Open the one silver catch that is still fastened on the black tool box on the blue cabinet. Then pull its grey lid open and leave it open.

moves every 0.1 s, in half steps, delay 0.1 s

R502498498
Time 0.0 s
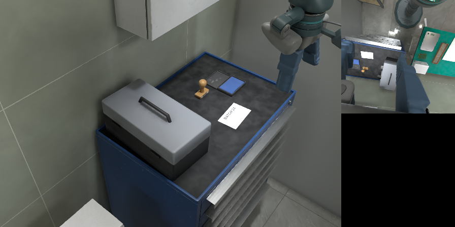C543 R562617397501600500429500430090e604497331

R502500498
R500508498e498510502
R500518496e498522502
R502528496e500532500
R502534498e500538500
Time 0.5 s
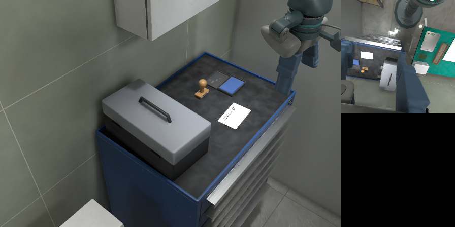C543 R562619397501600500429500430090e604500332

R502542498e498542504
R500550498e494544508
R500550498e496544508
R500542496e498542502
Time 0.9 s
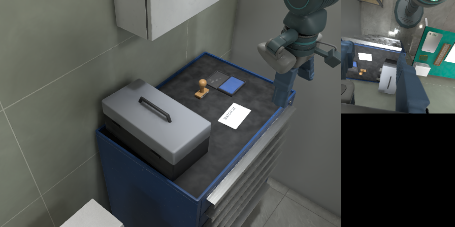C543 R562629397501600500429500430090e603508332

R502536496e500540500
R502538496e500540502
R502538498e498542502
R500538498e498542502
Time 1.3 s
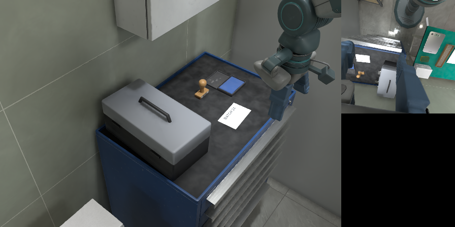C543 R562638397501600500429500430090e603517332

R500536498e500542500
R502538498e500542502
R502540498e498542502
R502540498e498542502
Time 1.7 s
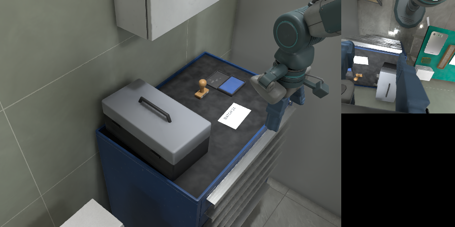C543 R562647397501600500429500430090e603527332

R500540498e498542502
R500538498e498542502
R500538498e498542502
R502538496e500542500
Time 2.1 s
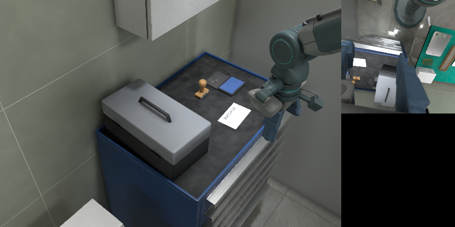C543 R562656397501600500429500430090e603536332

R502540496e500542502
R502538498e500542502
R500538498e498542502
R500540498e498542502
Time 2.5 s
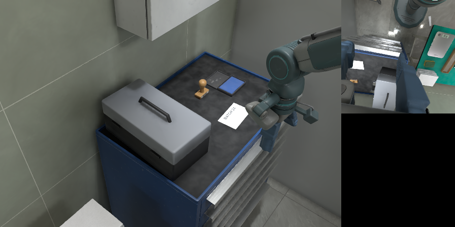C543 R562665397501600500429500430090e603545332

R502540498e498542502
R502534498e500542500
R502526498e504540494
R500516498e502528496
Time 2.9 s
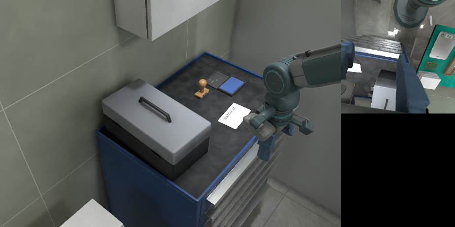C543 R562674397501600500429500430090e603554332

R500506498
hold
hold
hold
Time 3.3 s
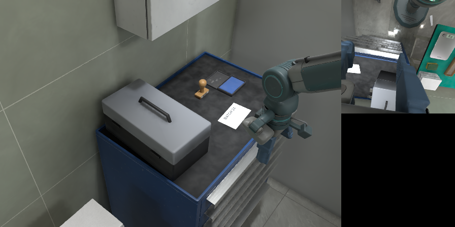C543 R562676397501600500429500430090e604557331

hold
R496500508500500502500
R489502520502500504491
R478504541502500506500
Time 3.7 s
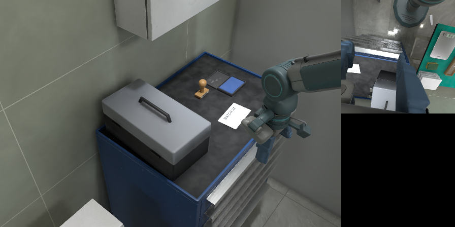C543 R561677398500600500429500430090e603558332

R470504559504502510482
R461508577503502514500
R455508586503502514489
R453508592505500516500
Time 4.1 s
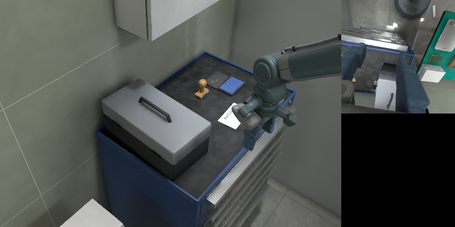C543 R554679412492600501428495430068e599560341

R451508594505500516491
R453508592505502516500
R451508592505502516491
R451506592507500516500
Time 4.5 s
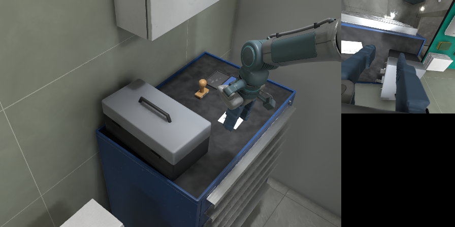C543 R543681433481598504429489431049e593567356

R453506592507500516490
R451506590507500516500
R451506590505500516494
R457506580505500516500
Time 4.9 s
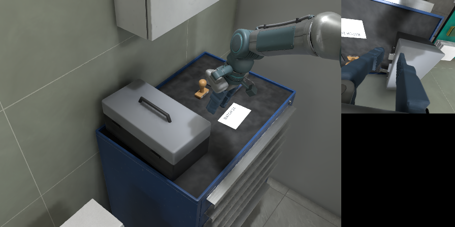C543 R532683454470595507431483430030e588577370

R464504567505500514500
R474500545506500510500
R483498525
R494498510
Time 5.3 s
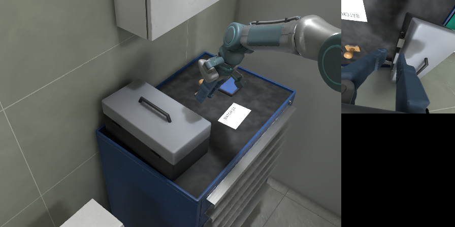C543 R525685467462592509432479429028e585586381

R498498500502500502497
hold
hold
hold
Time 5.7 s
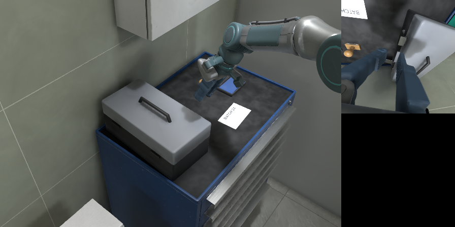C543 R525685468462592510433479429025e585587382

hold
hold
hold
R500496496
R500494494
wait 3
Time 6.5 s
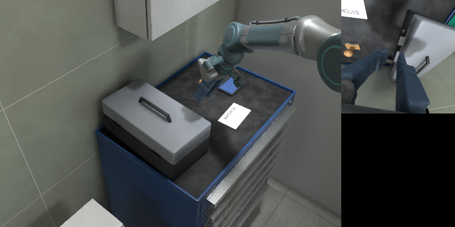C543 R525684468461592510432479429025e585587381

R498508496
R498520494
R494536490
R492544490500500498500
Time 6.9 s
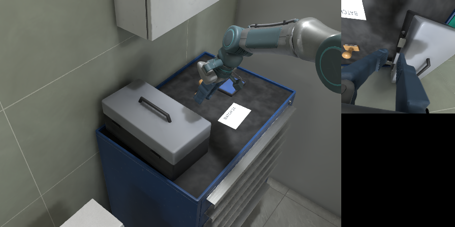C543 R524688467461592510432479429025e585588382

R492546490
R494538490
R498526492
R500516496
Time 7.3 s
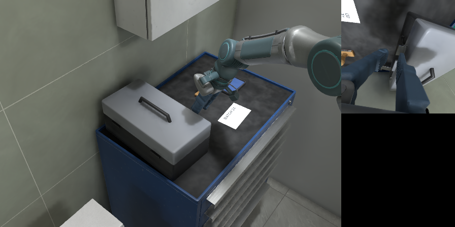C543 R523697466462592509432480429025e583591384

R500510498
R500502498
hold
hold
R502506500
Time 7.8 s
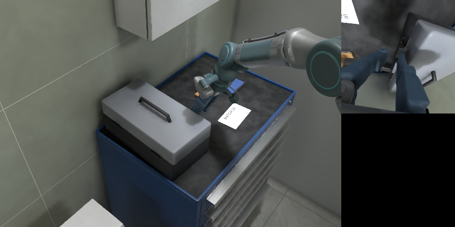C543 R523699466462592509432479429025e582592385

R506510502
R510510506
R512508508
R514506511
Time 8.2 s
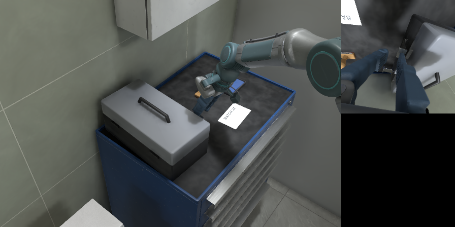C543 R525700467462592509432480429025e583593386

R514504511
R512502508
R508500504
R502494498
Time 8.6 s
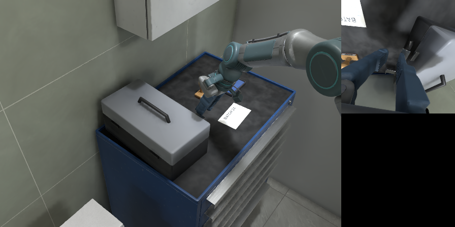C543 R527702470462592509432479429025e584594387

R496488494
R492486490
R490490488
R492500490
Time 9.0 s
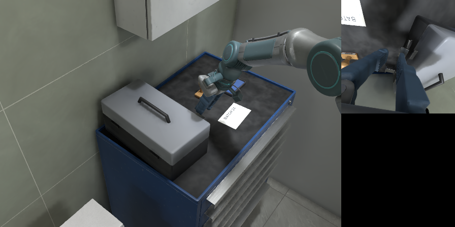C543 R526700469462592509432480429025e584593387

R498508496
R506512502
R512512508
R514518511
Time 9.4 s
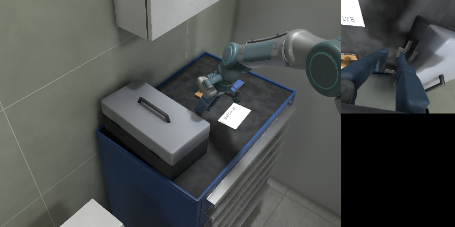C543 R526702470462592510432480429025e583594387

R514522511
R512526508
R510532506
R508536504
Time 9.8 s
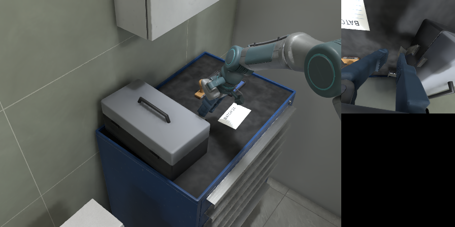C543 R529707473462592509432480429025e584597390

R504536498
R498528494
R496516492
R498506492
